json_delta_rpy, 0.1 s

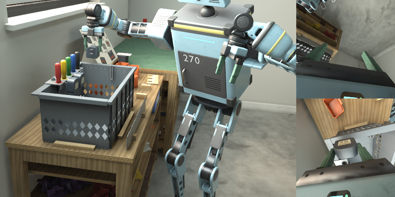R 302 -568 320, 3 2 -100, -49 87 0, 68. L 368 248 365, 16 -13 -98, 63 78 0, 110. Base. Camera 1493 719 703, -75 -56 -36, -61 79 5

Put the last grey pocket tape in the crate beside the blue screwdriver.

{"right": {"position": {"x": 9.1, "y": 16.8, "z": -1.0}, "rotation": {"roll": 0.2, "pitch": 0.1, "yaw": -8.8}, "grip": 0.48}}
